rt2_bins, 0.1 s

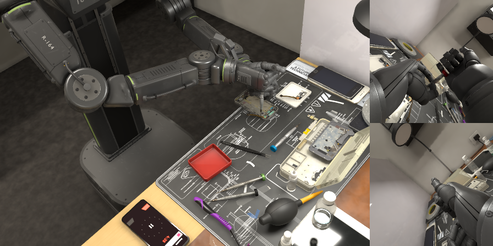R 561 185 163, 40 92 1, 92 -40 -1, 0, tips 46 84 65, 19 39 48, 4 38 45, -11 35 39, -24 37 54. L 544 129 85, 62 -79 0, -79 -62 0, 0, tips 15 -30 90, 16 -45 92, 6 -38 53, -9 -35 48, -18 -35 43. Base. Camera 937 -415 763, -53 39 -75, 69 72 -11

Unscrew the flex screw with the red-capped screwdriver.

0 128 128 128 128 128 128 255 128 128 128 128 128 128 128 128 128 128 128 128 128 128 128 128 128 128 128 128 140 255 128 128 128 128 128 128 128 128 128 128 128 128 128 128 128 128 128 128
